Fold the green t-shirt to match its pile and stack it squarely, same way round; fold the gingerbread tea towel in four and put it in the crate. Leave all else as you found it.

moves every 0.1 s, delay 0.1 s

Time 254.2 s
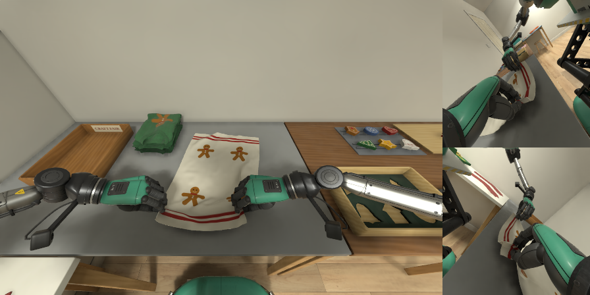C545 R516606292462592500408462501000t517543621i521559625m504558624r487554622l472556609e625552250 L457606292540592506409540488000t516454621i520443625m505445623r487448622l472446609e374539225 E500536

R498512498500500491500m500496499 L498512501499501502500
R498514498500501490500 L498513501500502502500
R498515498500501489500 L498513502500502502500
R498515497499500489500t500511496i500490497l500499500 L498513502500502503500
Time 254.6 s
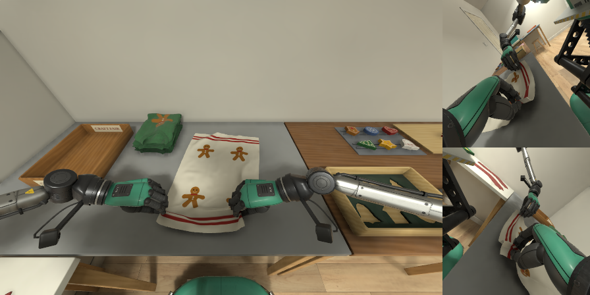C545 R516612291474597501403474501000t517543621i521558625m504558625r487554622l472556609e623554254 L456611292537593504408538490000t516454621i520443625m504445623r487448622l472446609e374539229 E500536

R498513498499500490500 L499512501
R498512499500501490500m500496498 L499511501500501502500
R498509499500501492500t500512495i499489496m500495498r500499500 L499508501
R499507499500500494500 L499505501
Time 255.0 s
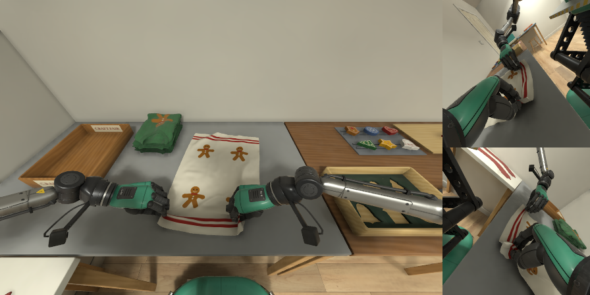C545 R516617291489599500401489502000t517543622i521558625m504558625r487554622l472555609e620556259 L455616292535594503407535492000t516454621i520443625m504445623r487448622l472446609e375539233 E500536

R500504500500500495500t500507497i499492497m500497499r500501500l500501500
R501502500t499498501i500498499m500501500r500506500l500505500
R502501499t499488502i500505500m500506500r500511500l500510500
R503501499500500499500t499490502i501503500m500504500r500507500l500507500
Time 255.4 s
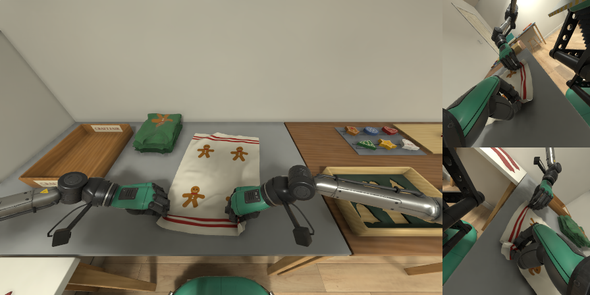C545 R516619291494600500400494502001t516542622i521558625m504558625r487557622l472558609e619557260 L455617293535594503407535492000t516454621i520443625m504445623r487448622l472446609e375539233 E500536

R504501500t499483502i501509500m500508500r500508500l500508500
R506501500t499487502i500503500m500503500r500502500l501503500
R507502500t499482501i500507500m500507500r500507500l501507500 L500500500
R507502499t499486501i500503500m500503500r500503500l500504500
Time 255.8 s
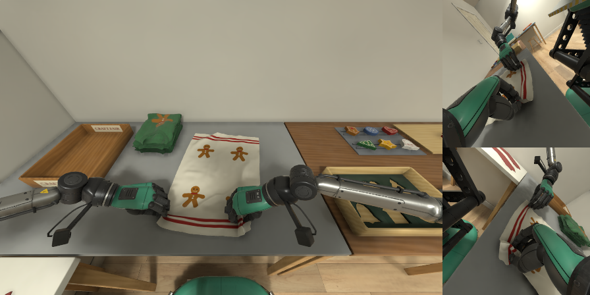C545 R518619290495600500400495502020t515530623i521565625m504565625r487565622l472567609e620556259 L455617293535594503407535492000t516454621i520443625m504445623r487448622l472446609e375539233 E500536

R508502499t500481501i500507501m500507501r500508500l500508500
R508502500t500486501i500504500m500503500r500504500l500504500
R508503500t501483500i500508500m500508500r500508500l500508500
R508503499t501490500i500503500m500503500r500503500l500503500
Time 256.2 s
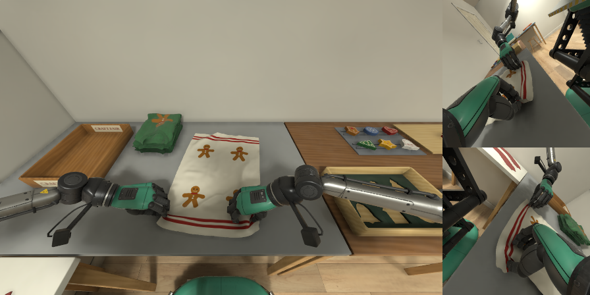C545 R520618291495600500400495502041t514516624i521572625m504572625r487572622l473574610e621554257 L455617293535594503407535492000t516454621i520443625m504445623r487448622l472446609e375539233 E500536

R507503499t501487499i500507500m500508500r500507500l500507500
R506503499t501490500i500505500r500506500
Rt501488499i500508500m500508500r500508500l501506500
R503503499t500492500l500505500
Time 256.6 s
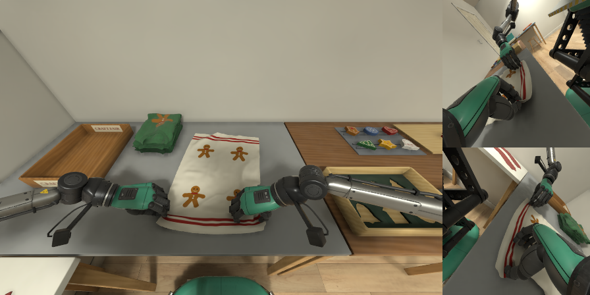C545 R523618290496600500400496502060t515505624i521579625m504580625r487580622l472582610e622554255 L455617293535594503407535492000t516454621i520443625m504445623r487448622l472446609e375539233 E500536

Rt500495500
Rt500504501i500496500m500498500r500497500l500497500
Rt500515501i500491499m500495499r500492500l500492500
Rt501523500i499488499m500493499
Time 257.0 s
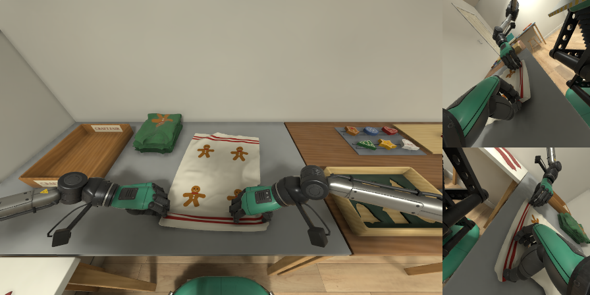C545 R523618290496600500400496502065t515502624i521581626m504582625r487582622l473583610e622553255 L455617293535594503407535492000t516454621i520443625m504445623r487448622l472446609e375539233 E500536

Rt501522499i499491499m500494499r500494500l500495499 L500500500500501501500
Rt501513499m500495500r500494500l500495499 L499500500500501502500t501491496i500510497m500502500r500498500l500498500
Rt500490500i501512501m500507501r500509500l501506500 L499500500500500503500t500503501i501503499m500498501r500494500l500494500
Rt500484501i501514501 L498500500499500505500t499513503i501496500m500494502r500492499l500492500
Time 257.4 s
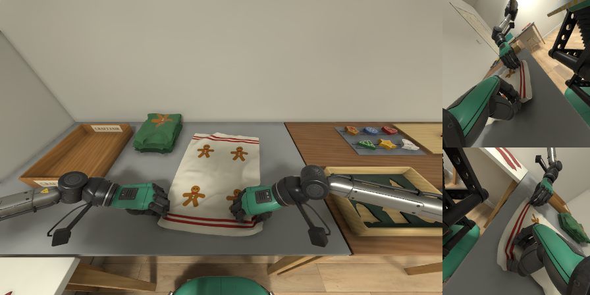C545 R523618290496600500400496502036t515522623i520571624m504575624r487574622l473576609e622553255 L455617293533594503406533493000t516454621i521443625m504445624r487447622l472445609e375539233 E500536

Rt499483501 L498500499499500505500t499514503i500495500m500493502r500492500l500493500
Rt500486500l499504500 L500500500500500502500t499512502l500495500
Rt500490500l499503500 Lt500505501m500498500
Lt500501500
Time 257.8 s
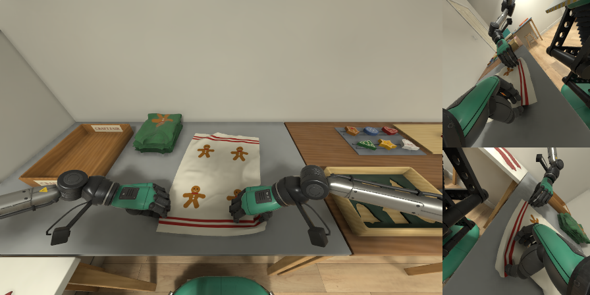C545 R523618290496600500400496502062t515507624i521584625m504584625r487585622l473585609e622553255 L454617293528596502404529492015t515469624i521438625m504438626r487438622l472436609e375539233 E500536

R500500500500500500500
Rt501497500 Lt500499500
R500500500t501500500
Rt500504500
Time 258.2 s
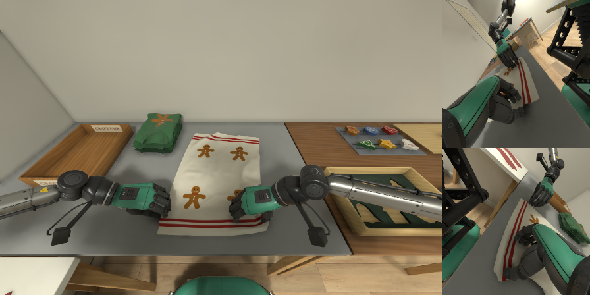C545 R523618290496600500400496502067t515502624i521584625m504584625r487585622l472587609e622553255 L454617292528596502404529492015t515468625i521438625m504438625r487438622l472436609e375539233 E500536

Rt500505500
Rt500506500
Rt500505500
Rt500504500
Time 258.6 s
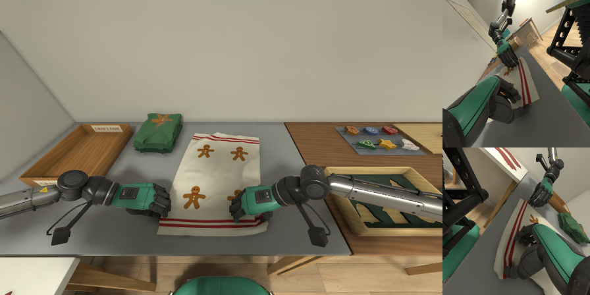C545 R523618290496600500400496503062t515507624i521584625m504584625r487585622l472587609e622553255 L454617292529596502404529492015t515468625i521438625m504438625r487438622l472436609e375539233 E500536

Rt500503500
Rt500503500
R500499500 L500499500t500504500i500497500m500497500r500496500l500496500
R500497500500501500500 L499497500500499501500t500509500i500491500m500491500r500491500l500491500
R501493500500502501500 L498494501t500503500i500497500m500497500r500497500l500497500
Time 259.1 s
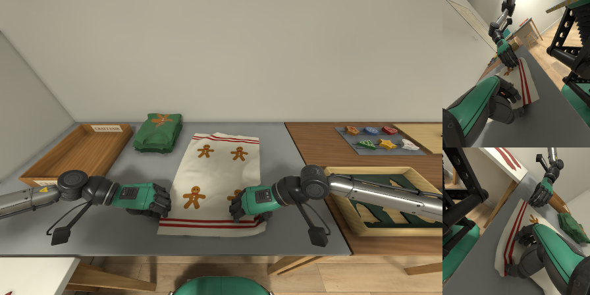C545 R523618290496600500400496503058t515511624i521584625m504584625r487585622l472587609e622553255 L454616292528596502404528492022t515472625i521434625m504434625r487434622l472431609e375539232 E500536

R501488501500503501500t500499500 L497490501500498502500t500505500i500495500m500495500r500495500l500495500
R502484501500504501500t500498500 L497487501500496502500t500501500i500499500m500499500r500499500l500499500
R502483501500505501500 L497485502500495502500t500502500
R504483502500506501500t500499500i500499500r500499500 L496484502499495502500t500502500i500498500m500498500r500498500l500498500
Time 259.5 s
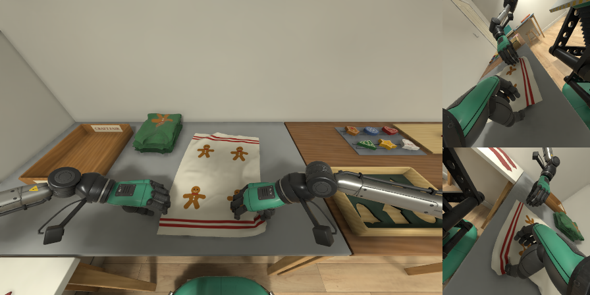C545 R524612291495600500401495509059t515510624i521584625m504584625r487585622l472587609e624551253 L453612293525597504404526487029t515475625i521431625m504431625r487430622l472428609e374539228 E500536

R507482506500509500500 L495483505499492503500t500503500m500497500
R512481510500513500500t500502500r500498500l500499500 L495481509499489504500i500497500r500497500l500497500
R516481513500516500500t500501500i500499500m500499500 L496480511499486504500t500504500i500496500m500496500r500496500l500496500
R517481514500517500500t500501500m501500500l500498500 L496481512499485503500i500497500m500498500r500497500l500497500
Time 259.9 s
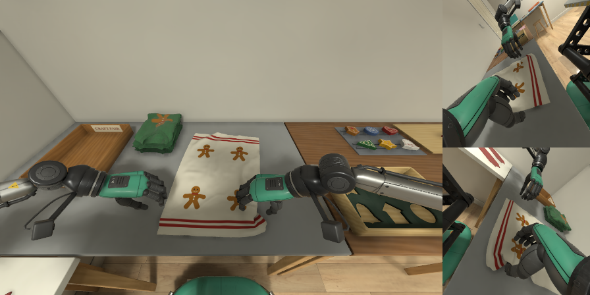C545 R528604295494600502404494526058t515511624i521583625m504584625r487583622l472586609e627546248 L450604297520598506406520472036t515479625i521427625m504427625r487427622l472425609e374539223 E500536

R515485512500515500500t500506500i500497500m500498500 L496485510499487502500t500505500i500496500m500496500r500496500l500496500
R510490508500510500500t500501500i500499500m500499500 L497490508500491502500
R505496505500505500500m500499500 L499495505500495501500
hold
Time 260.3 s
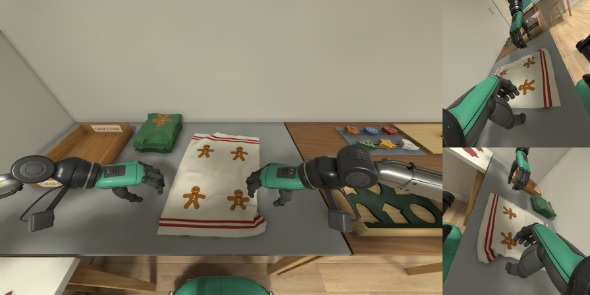C545 R533600299495600502409494541054t515513624i521582625m504582625r487583622l472584610e628543244 L449600300516598508411518459044t514483625i521423625m504424625r487423622l472421609e374539221 E500536

hold
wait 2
L502498501501500499500
L507493506503500496500
L514488513505499493500
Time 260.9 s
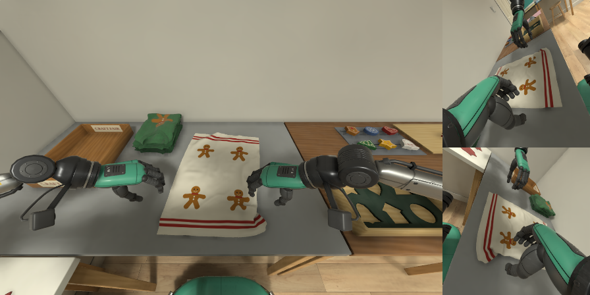C545 R533600299495600502409494541055t515512624i521582625m504582625r487583622l472584610e628543244 L450599301517598508411519459045t514483625i521423625m504423625r487423622l472421609e374539221 E500536

L519482520508498489500
L523476526510496486500
L525471532512494484500
L526468537513491483500
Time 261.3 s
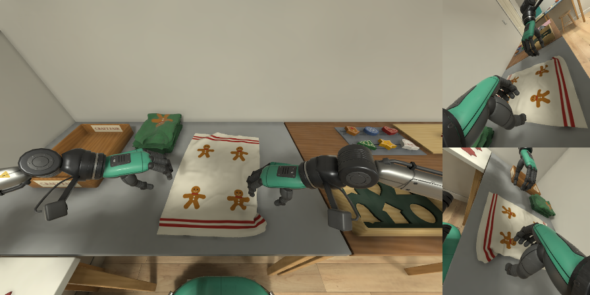C545 R533600299495600502409494541055t515512624i521582625m504582625r487583622l472584610e628543244 L459590311532592521417538459045t514483625i521423625m504423625r487423622l472421609e374538228 E500536

L523467543512486482500
L518468548511482483500
L512472550509478485500
L505480550505474487500e507509528
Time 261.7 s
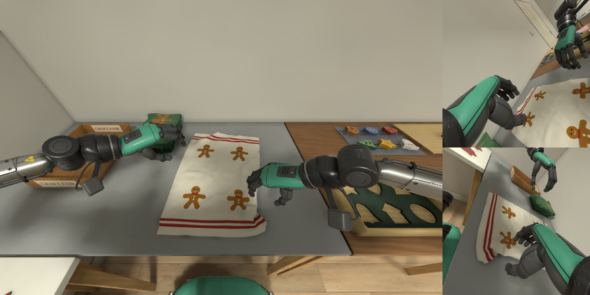C545 R533600299495600502409494541055t515512624i521582625m504582625r487583622l472584610e628543244 L468577330546577544438563453045t514483625i521423625m504423625r487423622l472421609e376537240 E500536

L499490547500471491500e509511529
L493504541494470495500e511515528
L490520531488472500500e511515526
L489531520483474503500e512517524
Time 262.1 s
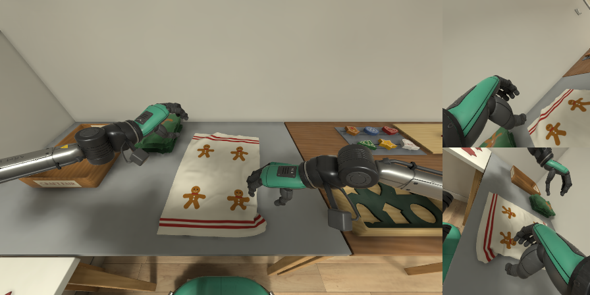C545 R533600299495600502409494541055t515512624i521582625m504582625r487583622l472584610e628543244 L466575349534574558469567432045t514483625i521423625m504423625r487423622l472421609e380543251 E500536

L491539508479478506500e513518522
L494543496476483508500e513519519
L497542486474487508500e513517517
L499538479475491508500e512516514
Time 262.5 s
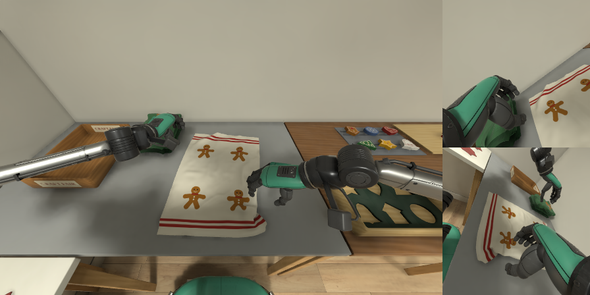C545 R533600299495600502409494541055t515512624i521582625m504582625r487583622l472584610e628543244 L462591351512591539488540409045t514483625i521423625m504423625r487423622l472421609e385550259 E500536

L501530477477495507500e510514510
L502525477480498506500e509512508
L503517481485499505500e507508506
L502510487491500503500e505505504
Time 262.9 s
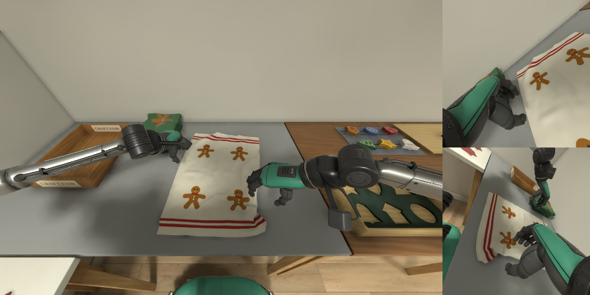C545 R533600299495600502409494541055t515512624i521582625m504582625r487583622l472584610e628543244 L462604341502600510493510401045t514483625i521423625m504423625r487423622l472421609e389555263 E500536

L501504494496500501500e502503502
hold
R500499500
hold
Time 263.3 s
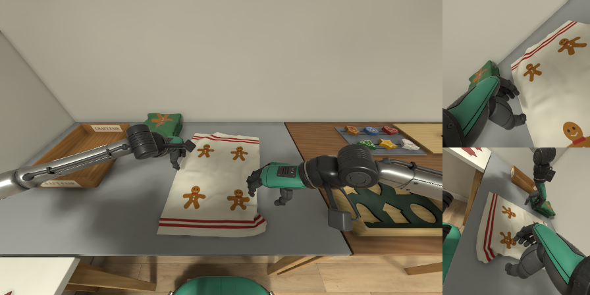C545 R533600299495600502409494541055t515512624i521582625m504582625r487583622l472584610e628543244 L462606338500600504493504400045t514483625i521423625m504423625r487423622l472421609e389555263 E500536

Lt501499500
R500500500500501500500 Lt501500500
R500500502500503500500
R501500505500505500500 L500500500t500501500i500499500m500499500r500499500l500499500
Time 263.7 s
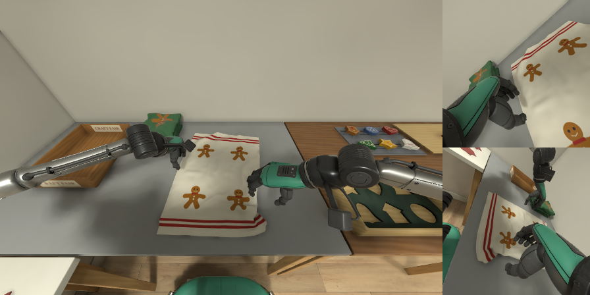C545 R533600299495600502410494543055t515512624i521582625m504582625r487583622l472584610e628543244 L462606338500600504493504400045t515483625i521423625m504423625r487423622l472421609e389555263 E500536

R501499508500507500500 L500501500t500500499i500500499m499500500r500500499l501500500
R501499511500510500500 L500502500t500501500i500499500m500499500r500499500l500499500
R502499513500513500500 L500502500
R502499514500515500500 L500502500l500499500
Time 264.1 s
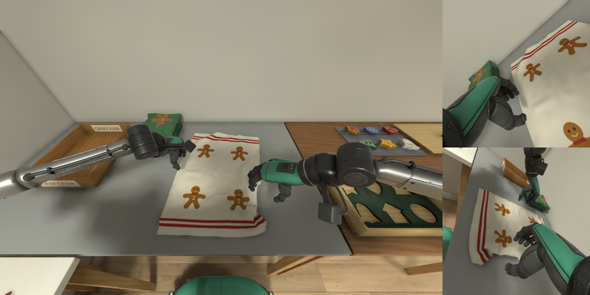C545 R534599303495600503417494555055t515512624i521582625m504582625r487583622l472584610e628544245 L462606338500600504493504400047t515484624i521422625m504422625r487422622l472420609e389556263 E500536

R501499516500516500500 L500503499
R501500517500516500500 L500503499t500501500i500499500m500499500r500499500l500499500
R502500517500517500500 L500503500i500500499r500500499
R502500517500518500500 L500504500i500499500m500499500r500499500l500499500
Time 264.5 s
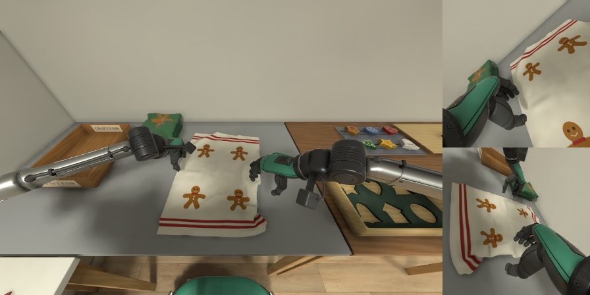C545 R534599310496600504432495573055t515512624i521582625m504582625r487583622l472584610e627546249 L462608338500600504493504400048t515485625i521422625m504422626r487421622l472419609e389556263 E500536

R501499517500517499500 L500504500
R501499516500516499500e493504515 L500503500t500501500m500499500r500499500
R501499515500515500500 L500503500
R500501514500515500500 L500503500t500501500i500499500r500499500l500499500
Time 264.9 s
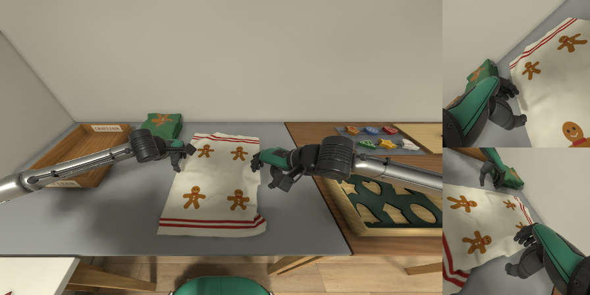C545 R535599317497600504451495587055t515512624i521582625m504582625r487583622l472584610e624548254 L462610338501600504493504400049t515485625i521421625m504421626r487420621l472418609e390557263 E500536

R500504513500515500500 L500504500i500499500
R500506513500515500500 L500504500t500501500m500499500
R499509514500515499500 L500504500499500500500
R499512514500516499500 L500503500t500501500i500499500r500499500l500499500
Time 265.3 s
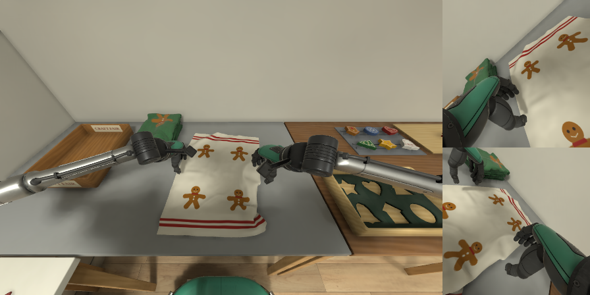C545 R534602323499600504471495596055t515512624i521582625m504582625r487583622l472584610e620552260 L462611338500600503493503400051t515486625i521420625m504420626r487420622l472418609e390557263 E500536

R499515514499516500500 L500503500
R500516514499515500500 Lt500501500m500499500
R500515513500514500500 L500502499
R500514511500513499500 L500502499t500501500i500499500r500499500l500499500
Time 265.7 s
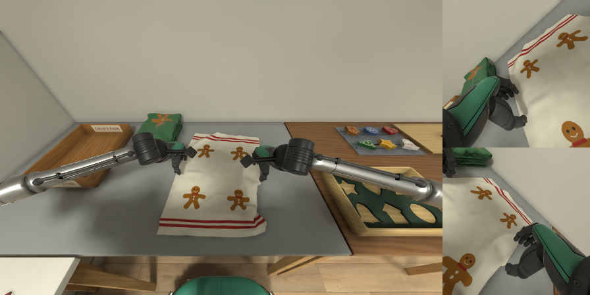C545 R534608329500600503493497600055t515512624i521582625m504582625r487583622l472584610e614558266 L462612338500600503493503400053t515487625i521419625m504419626r487419622l472417609e390558263 E500536

R500513509500512500500 L500502500l501500500
R499510507500509500500 L500501500t500501500m500499500l500499500
R499507505500505500500 L500501500
R500504503500503499500
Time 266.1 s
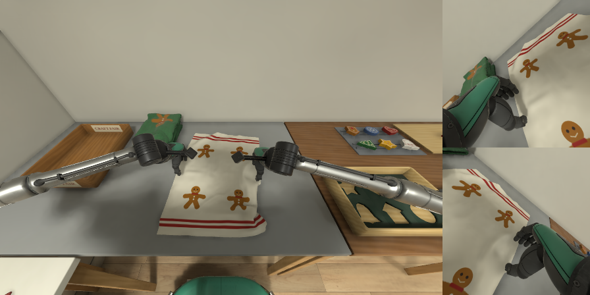C545 R534613332500600503506497600055t515512624i521582625m504582625r487583622l472584610e610562269 L462613338500600503493503400054t515488625i521419625m504418625r487418622l472416609e390558263 E500536

hold
hold
hold
R500501500 L500501500
R500504500e501498501 L501503500
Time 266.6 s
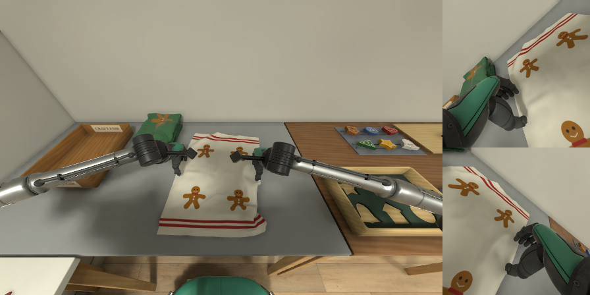C545 R534613333501600503508497600055t515512624i521582625m504582625r487583622l472584610e610562269 L462613338500600503493503400054t515488625i521419625m504418625r487418622l472415609e390558263 E500536

R499507500 L501506500
R499508500 L501508501
R498509500 L501509501
R498509500 L501509500
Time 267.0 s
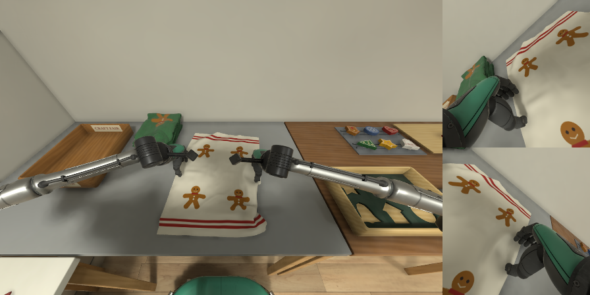C545 R534617333501600503508497600055t515512624i521582625m504582625r487583622l472584610e609562270 L463616338500600503493503400054t515488625i521419625m504418625r487418622l472415609e391559263 E500536

R499507499 L501508500
R499504499 L501505500
L500503500
R500503500 Lt501500500
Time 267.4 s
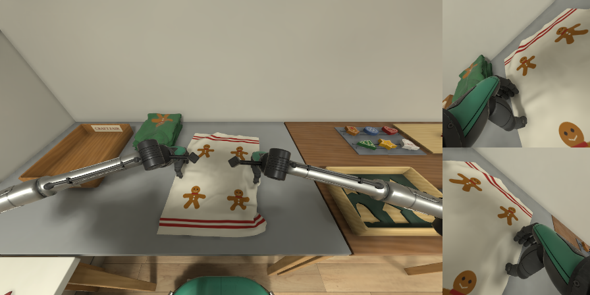C545 R533618333501600503508497600054t515513624i521582625m504582625r487583622l472584610e609563270 L463618339500600503493503400055t514488624i521419625m504418625r487418622l472415609e391560264 E500536

hold
Rt501498501 L500503500t502500500
R500503500t501501501i500498500m500498500r500497500l500498500 Lt501498500i500502500m500502500r500501500l500502500
Rt501505500i500497500m500499500r500494500l500495500 Lt501491500i500504500r500506500l500506500
Rt500501500i500498500m500498500r500498500l500499500 Lt502483498i500509499m500505499l500506500
Rt501507500i500497500m500498500r500495500l500496500 Lt502478497i500511499m500506499r500505500l500505500
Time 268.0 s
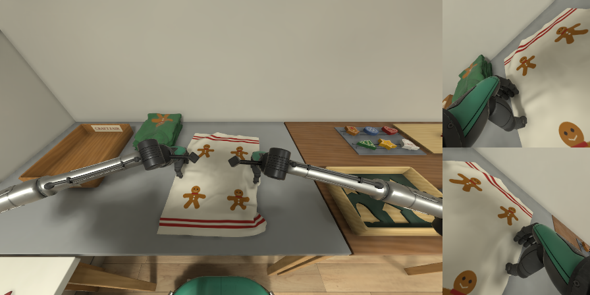C545 R533618333501600503507497600052t515514624i521580625m504581625r487579622l472581610e609563270 L463618339500600503493503400050t514485624i521422625m504420625r487422622l472420610e391560264 E500536

Rt501502500i500498500m500497500r500500499l500500499 Lt502484497m500507499r500505500l500505500
Rt501504500i500498500m500499500r500496500l500496500 Lt500495500m500506500r500506500l500506500
Rt501510499i500495500m500497500r500496500l500496500 Lt500502501i500502500r500507500l500507500
Rt501501500i499500500m500499500r500501500l500501500 Lt499504501m500503500r500506500l500506500
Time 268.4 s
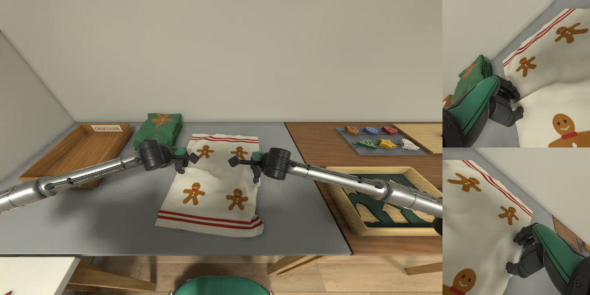C545 R533618333501600503507497600048t514515624i521577625m504579625r487576622l472578609e609563270 L463618339500600503493503400024t516468622i521431624m504427624r487429622l472427610e391561264 E500536

Rt500501500i500499500m500498500r500501500l500501500 Lt500504501m500502500
Rt500503500i500498500r500497500l500497500 Lt500505502i500498501m500500501r500499500l500499500
Rt501508499i500494499m500498499r500494500l500494500 Lt499509502i500495501m500497501r500494500l500494500
Lt499512502i500493501m500495501r500491500l500491500
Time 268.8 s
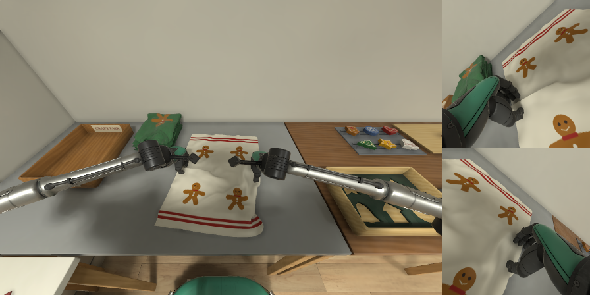C545 R533618333501600503508497600042t515519624i521574625m504577625r487574622l472576609e609563270 L463618339500600503493503400026t516471623i521431625m504429625r487432622l472430610e391560264 E500536

Rt501505500m500498500r500497500l500497500 Lt499512501m500495500
Rt500501500r500498500 Lt500511501i500497500
Rt500499501i500500501r500498500l500498500 Lt500509501
Rm500499500r500498500 Lt501508500
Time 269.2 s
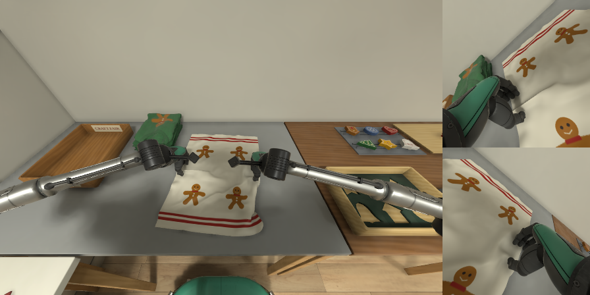C545 R533618333501600503507497600033t515524623i521570625m504575625r487570622l472572609e609563270 L463618339500600503493503400041t515480624i521425626m504424625r487424622l472422610e391560264 E500536

Rl500498500
Rt500498500l500499500 Lt501498500i500502500r500504500l501504500
Rt500497501i500501500r500503500l500502500 Lt501488499i500505499m500502500r500506500l501505500
Rt500496501i500503500r500506500l500506500 Lt501479497i500509498m500504499
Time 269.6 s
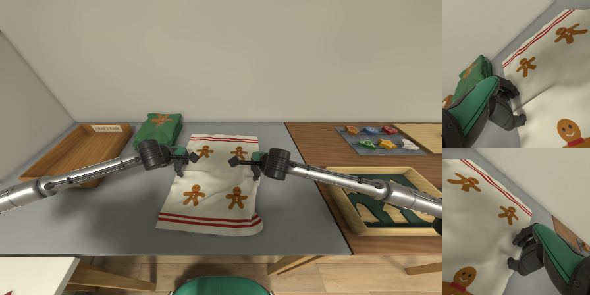C545 R533618333501600503508497600033t515524624i521571625m504574625r487568622l472570609e609563270 L463618339500600503493503400043t515483624i521425626m504424625r487426622l472424610e391560264 E500536

Rt500496501r500506500 Lt502476495i500511498m500506499
Rt500497501i501500500m500498501r500502500l501502500 Lt502482495i499510498m500506499r500502500l500503500
Ri500499500 Lt501494499i500505500m500505500r500504500l500505500
Ri500499500m500499500 Lt499503502i500501501r500505500l500505500
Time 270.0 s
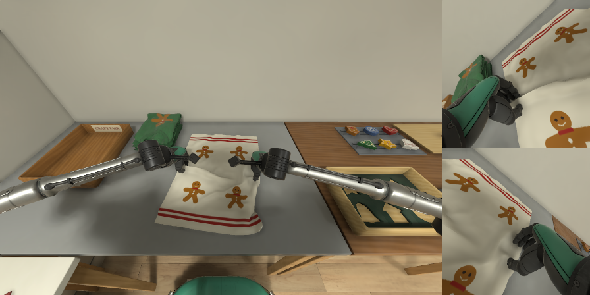C545 R533618333501600503508497600035t515523624i521573626m504573626r487574622l472575609e609563270 L463619339500600503493503400009t517458619i521438623m504430624r487431622l473428610e391561263 E500536

Rt500499501i500498500m500498500r500497500l500498500 Lt499506503i500498501r500504500l500504500
Rt500506499i500496499m500497499r500493500l500493500 Lt499507503i500497501m500500501r500501500l500501500
Rt501512497i500493499m500496499 Lt499511502i500494501m500499501r500497500l500497500
Rt501514497i500493499m500496499r500495500l500495500 Lt499513502i500493501m500498501r500495500l500495500
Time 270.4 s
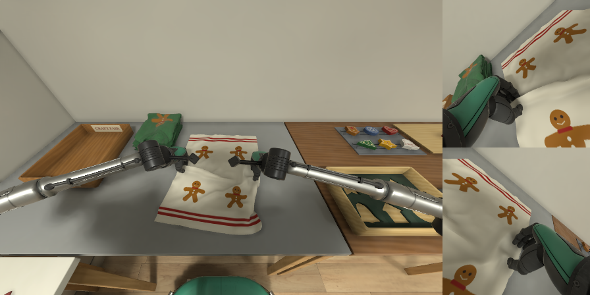C545 R533618333501600503508497600029t515526624i521569625m504570625r487569622l473570609e609563270 L463618339500600503493503400015t516464622i521437624m504432624r487435622l473433610e391561264 E500536

Rt501506499i500497500 Lt499512502i500494501
Rt500500501r500497500l500497500 Lt500510502i500496501
Rt499497501r500497500l500497500 Lt500509501i500499500m500498501
Rt499496501r500497500l500497500 Lt500509501m500499501
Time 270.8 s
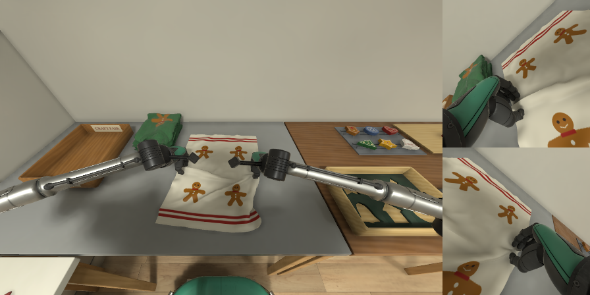C545 R533619333501600503508497600016t516535622i521565625m504567624r487564622l473566609e609563270 L463618339500600503493503400029t515474624i521430626m504430625r487430622l473428610e391560263 E500536

Rt499495501i500501500r500499500l500499500 Lt500499500i500502500r500504500l500504500
Rt499494502i500502501m500500501r500502500l500502500 Lt501490498i500505499m500502499r500505500l500505500
Rt500492502i500503501m500501501r500505500l500505500 Lt502481496i500509498m500504498
Rr500506500l500506500 Lt502478494i500510497m500506498
